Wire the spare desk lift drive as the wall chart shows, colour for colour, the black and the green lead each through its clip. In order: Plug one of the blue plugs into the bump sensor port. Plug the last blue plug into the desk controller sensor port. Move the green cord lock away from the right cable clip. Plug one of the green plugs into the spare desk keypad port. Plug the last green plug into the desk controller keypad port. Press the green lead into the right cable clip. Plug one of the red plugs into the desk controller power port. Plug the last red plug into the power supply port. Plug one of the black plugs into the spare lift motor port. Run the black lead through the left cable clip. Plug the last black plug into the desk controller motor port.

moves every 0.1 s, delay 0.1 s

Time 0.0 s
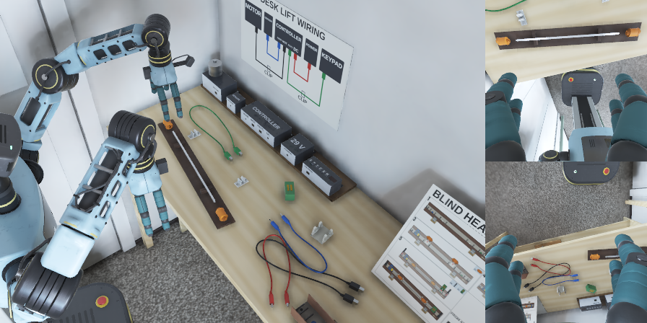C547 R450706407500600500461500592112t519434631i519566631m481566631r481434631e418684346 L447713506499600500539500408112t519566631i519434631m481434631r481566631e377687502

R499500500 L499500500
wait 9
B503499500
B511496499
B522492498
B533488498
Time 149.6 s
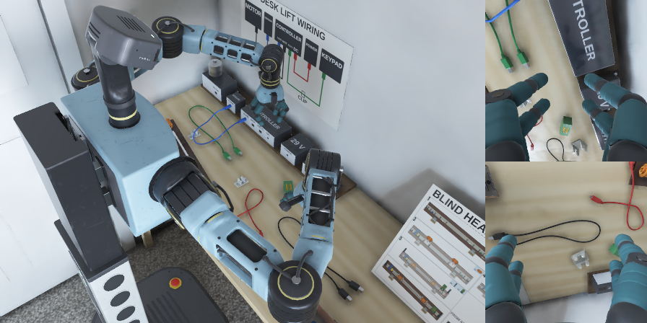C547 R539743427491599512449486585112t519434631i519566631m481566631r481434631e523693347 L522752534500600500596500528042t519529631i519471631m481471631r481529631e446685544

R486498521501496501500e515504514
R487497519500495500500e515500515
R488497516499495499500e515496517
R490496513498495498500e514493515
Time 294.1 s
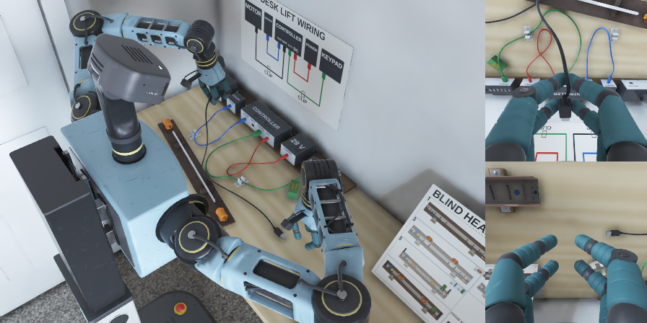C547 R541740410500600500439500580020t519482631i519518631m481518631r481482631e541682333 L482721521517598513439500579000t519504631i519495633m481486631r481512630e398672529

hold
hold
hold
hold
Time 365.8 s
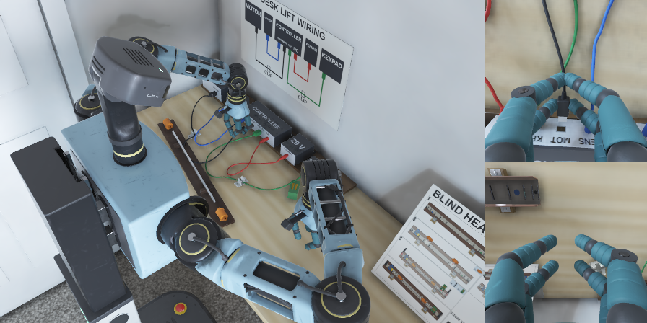C547 R541740410500600500439500580020t519482631i519518631m481518631r481482631e540683333 L496777546499600497435502576000t519503631i519494633m481484631r481509631e427693531

L509501506
L507500505
L506499504
L505499504
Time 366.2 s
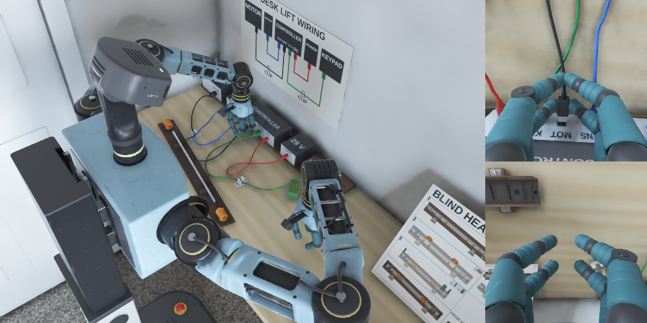C547 R541740410500600500439500580020t519482631i519518631m481518631r481482631e540683333 L498778548498600496435501576000t519503631i519494633m481484631r481509631e431695529

L505499503
L504499504
L504499503
hold
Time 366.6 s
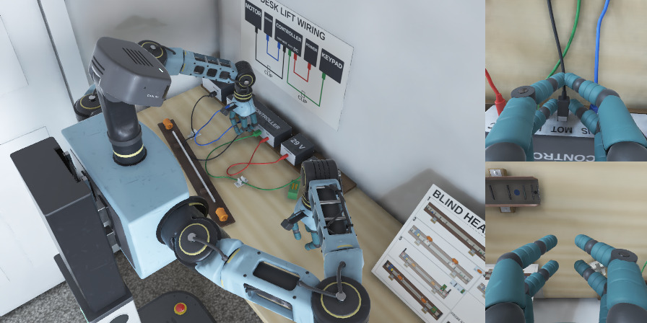C547 R541740410500600500439500580020t519482631i519518631m481518631r481482631e540683333 L500778549498600496435501576000t519503631i519494633m481484631r481509631e433695529

L503500502
hold
hold
hold
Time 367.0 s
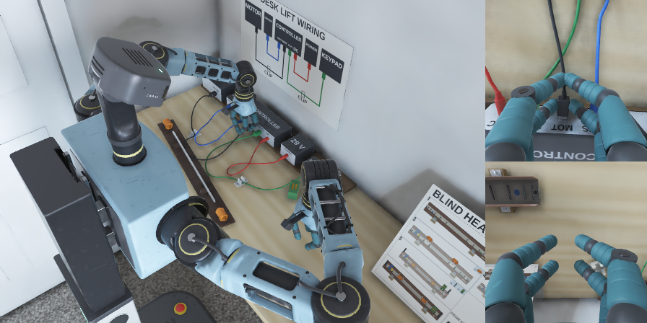C547 R541740410500600500439500580020t519482631i519518631m481518631r481482631e540683333 L501778549498600497435501576000t519503631i519494633m481484631r481509631e434695528

hold
L502499503
L504499504
L506499505
L508499506
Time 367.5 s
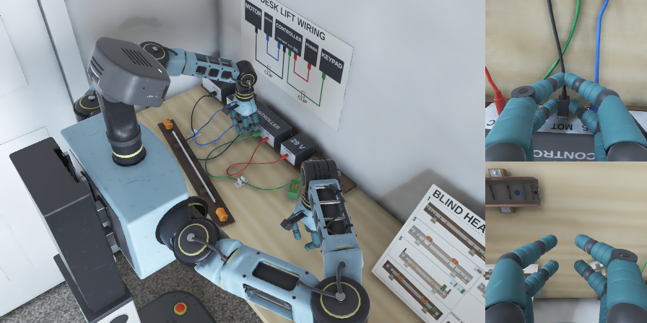C547 R541740410500600500439500580020t519482631i519518631m481518631r481482631e540683333 L501778550498600496435501576000t519503631i519494633m481484631r481509631e435696528

hold
hold
L503500503501500499500
L503500503
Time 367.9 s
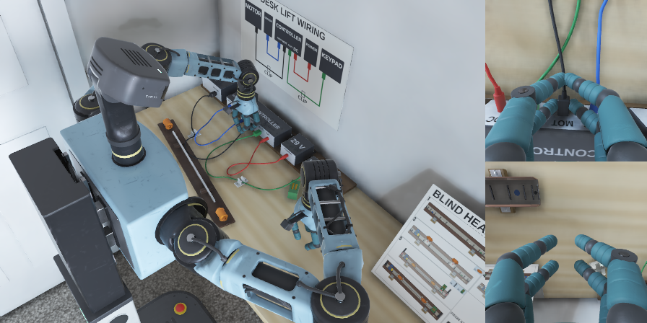C547 R541740410500600500439500580020t519482631i519518631m481518631r481482631e541683333 L502778550497600496435501576000t519503631i519494633m481484631r481509631e437696527

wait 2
L502500502
L501500501i500537471m500538477r500464475
L500500501t499486491i500527481m500530485r500473484
Lt499503498i500505494m500512495r500493495
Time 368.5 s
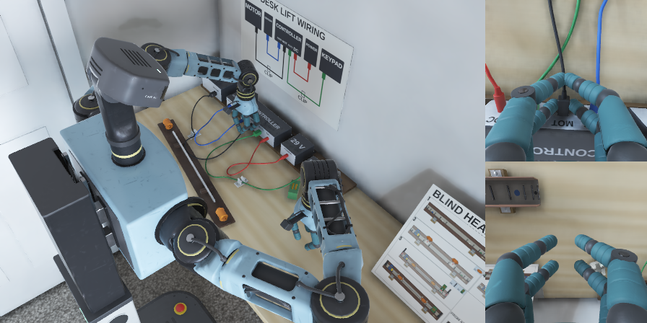C547 R541740410500600500439500580020t519482631i519518631m481518631r481482631e541683333 L502778550498600497436501577000t519503631i519494633m481484631r481509631e436696527

Lt500515500i500488498m500498499r500509499
Lt500515501i500485500m500496500r500511500
Lm500495500r500511500
Lr500506501
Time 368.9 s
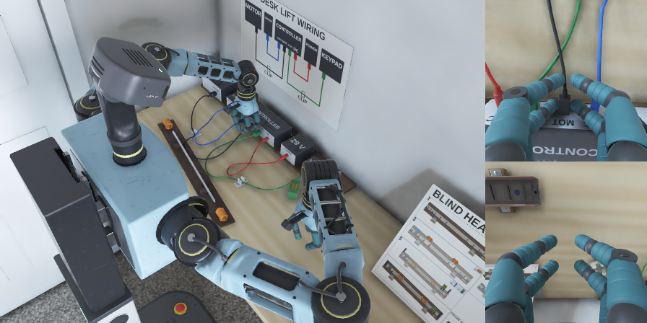C547 R541740410500600500440500580020t519482631i519518631m481518631r481482631e540683333 L503778550498600497436501577005t519512630i519491630m481483631r481513630e436696528

Lm500499500r500501500
L498497499
L498491498
L497482497
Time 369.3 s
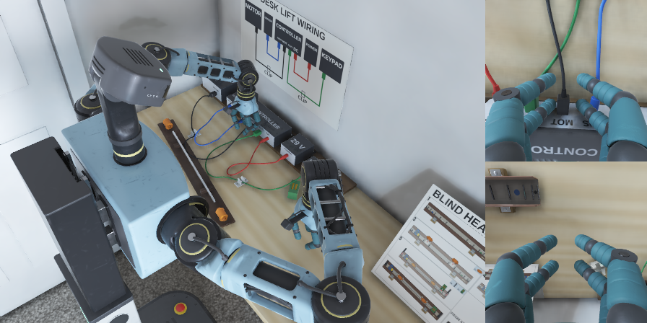C547 R541740410500600500439500580020t519482631i519518631m481518631r481482631e540683333 L503778551498600497436501576024t519520631i519480631m481479631r481521631e436696528

L492470494
L486459489501500500500
L477449483501500499500
L471444479502500499500
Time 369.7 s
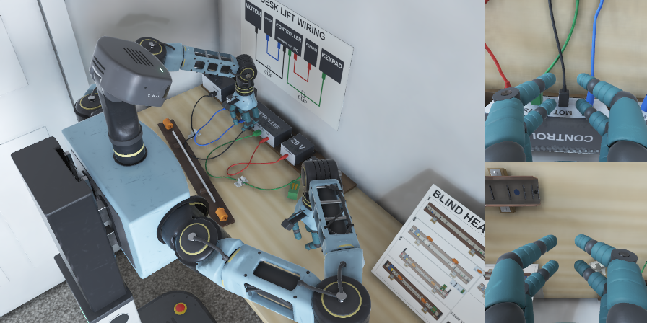C547 R541740410500600500439500580020t519482631i519518631m481518631r481482631e540683333 L501770549498600497436501576024t519520631i519480631m481479631r481520631e432692529

L470447478502500499500
L474456481
L483471487e481487501
Le492493500
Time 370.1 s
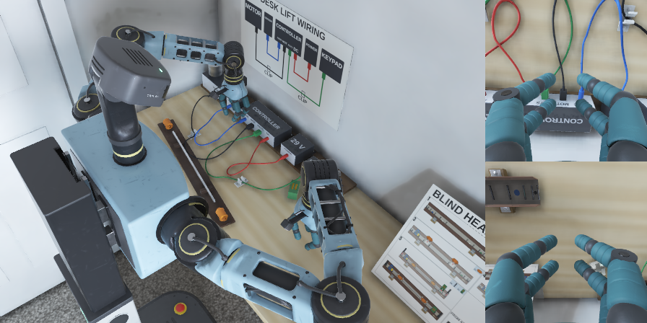C547 R541740410500600500439500580020t519482631i519518631m481518631r481482631e540683333 L493754543500600500436500576024t519520631i519480631m481479631r481520631e418684532

hold
L498498499
L499499499500500500500
hold
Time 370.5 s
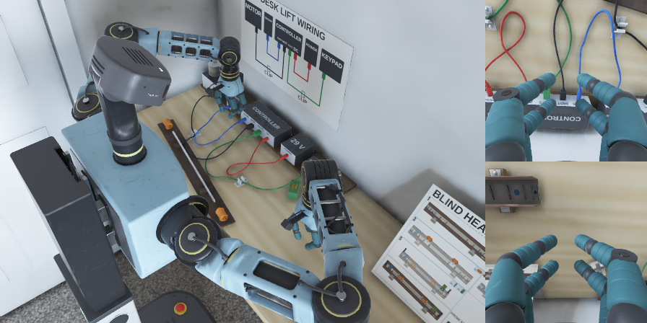C547 R541740410500600500439500580020t519482631i519518631m481518631r481482631e540683333 L491750542500600500436500576024t519520631i519480631m481479631r481520631e416682532

L499499499
R499500501500502500500t500494500i500506500m500506500r500494500 L498499499t500506500i500494500m500495500r500506500
R501503508500508500500t500482500i500518500m500518500r500482500 L491497499t500508500i500492500m500492500r500508500
R504506517500516500500t500479500i500521500m500521500r500479500 L482495500m500493500
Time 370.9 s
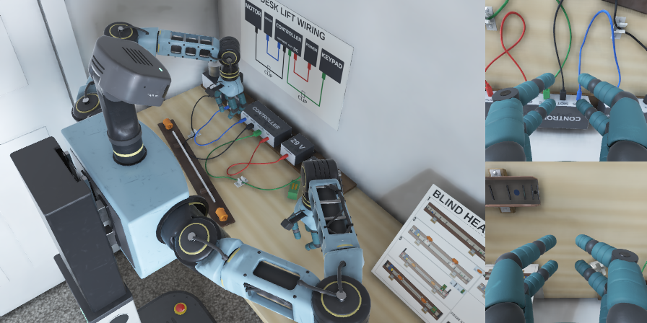C547 R541740410500600500440500580025t519479631i519520631m481521631r481480631e540683333 L491750542500600500436500576029t519523631i519478631m481478631r481522631e416682532

R507510530500526500500r500483500 L470493500500501500500
R510512540500535500500 L461491500
R512515547500541500500 L454490500500502500500
R514515550500544500500 L452489500
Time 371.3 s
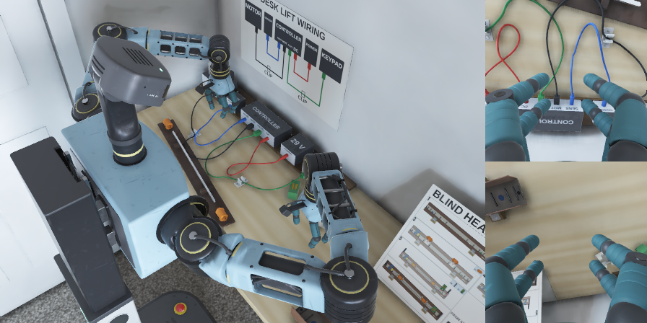C547 R544743419500600499464501593062t519461631i519539631m481539631r481461631e545681341 L482748542500600501436500577040t519528631i519472631m481472631r481528631e408683532

R515516551501545500500i500501500 L451489499
R516516552501545499500e511499554 L451489499499502501500
R517517552501545499500e507499555 L450489499
R519519553501544499500 L451488499499502501500
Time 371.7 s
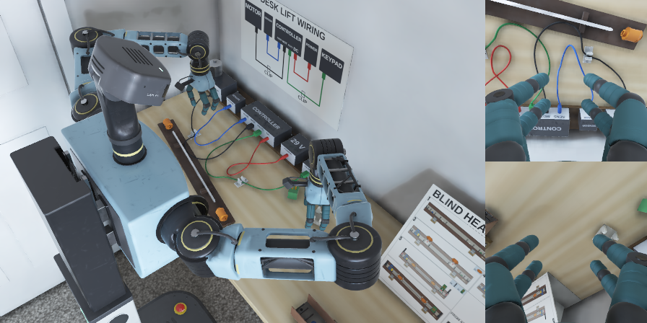C547 R548747433499600499505501600063t519460631i519540631m481540631r481460631e550680358 L469745542501600501437500578040t519528631i519472631m481472631r481528631e393685530

R520526554501538499500 L450488499
R520534553501531499500 L452488499500501501500
R518537547502520499500 L457490499500501501500
R514535537 L465492499
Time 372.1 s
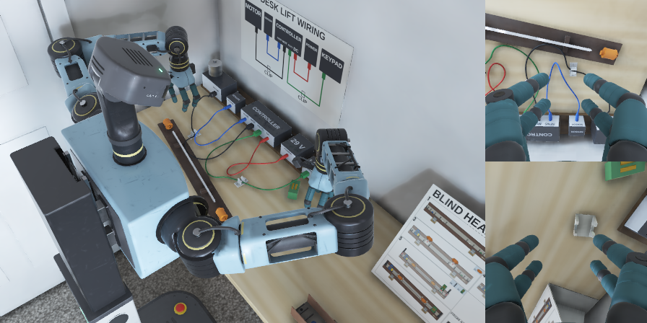C547 R555756452499600498549502587063t519460631i519540631m481540631r481460631e551682376 L452741542501600500439500579040t519528631i519472631m481472631r481528631e379690524

R509524523 L477495499
hold
R502505503
hold
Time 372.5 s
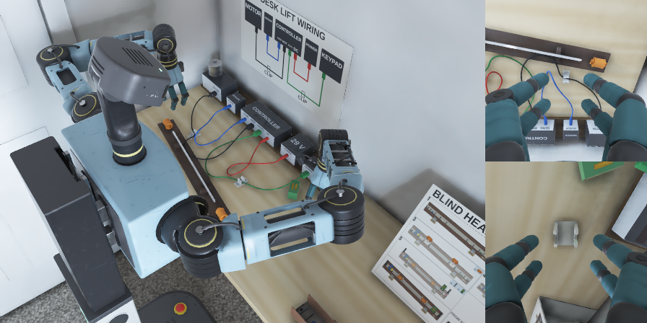C547 R557764460499600499554501584063t519460631i519540631m481540631r481460631e549688386 L445740542501600500439500579040t519528631i519472631m481472631r481528631e372693520

hold
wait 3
R501499498 L500498498
R501499497 L500498497
hold
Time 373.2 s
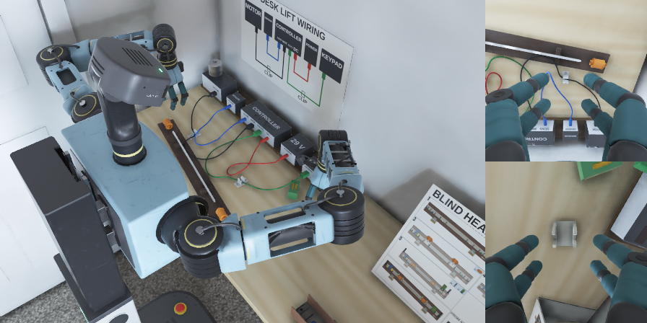C547 R557764460500600500554500584063t519460631i519540631m481540631r481460631e549688386 L445740542500600500439500579040t519528631i519472631m481472631r481528631e372693520

hold
L500499498
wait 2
R501507498
R501515497
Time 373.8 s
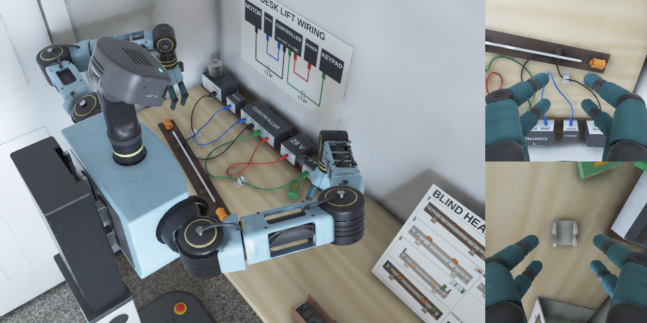C547 R558764460500600500554500584063t519460631i519540631m481540631r481460631e549688386 L445740541500600500439500579040t519528631i519472631m481472631r481528631e372693520

R502527496500501500500
R502534496e499513507
R502537495e498514506
R502535496500501499500e498515507 Le502499500
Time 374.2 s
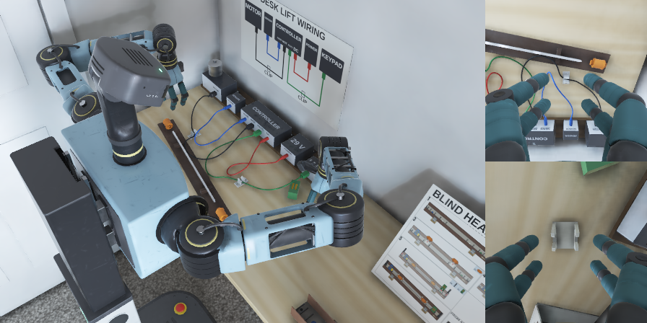C547 R558771459499600500555500584063t519460631i519540631m481540631r481460631e549691387 L445740541500600500439500579040t519528631i519472631m481472631r481528631e372693520

R501529496
R500524497
R500519498
R500515499
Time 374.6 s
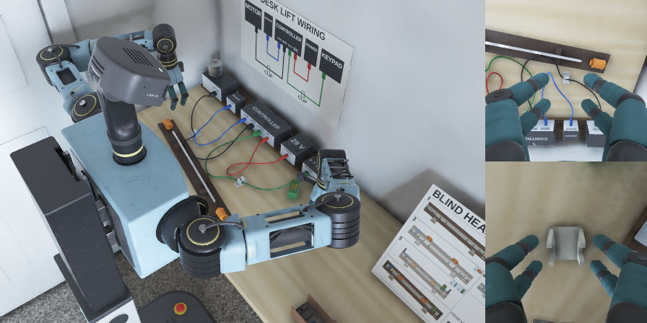C547 R559780458500600499556501583063t519460631i519540631m481540631r481460631e549695388 L445740541500600500439500579040t519528631i519472631m481472631r481528631e372693520

R500511499
R500505499
hold
hold
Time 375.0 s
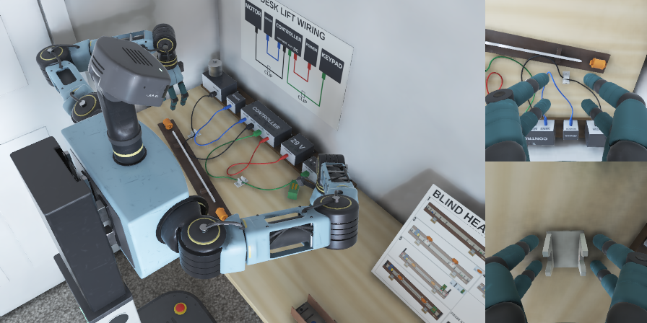C547 R559785458500600500556500583063t519460631i519539631m481540631r481460631e548698389 L445740541500600500439500579040t519528631i519472631m481472631r481528631e372693520

Rt500505500i500495500m500495500r500505500
hold
Rt500505500
Rt500505500i500495500m500495500r500505500
Rt500505500i500495500m500495500r500505500
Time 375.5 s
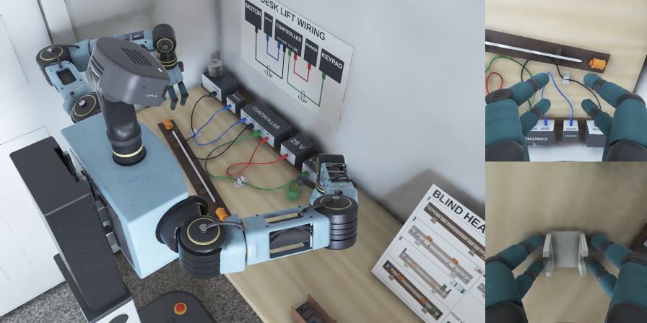C547 R559785458500600500556500583057t519464631i519537631m481537631r481463631e548698389 L445740541500600500439500579040t519528631i519472631m481472631r481528631e372693520

Rt500505500i500495500m500495500r500505500
Rt500505500i500495500m500495500r500505500
Rt500505500i500495500m500495500r500505500
Rt500505500i500495500m500495500r500505500
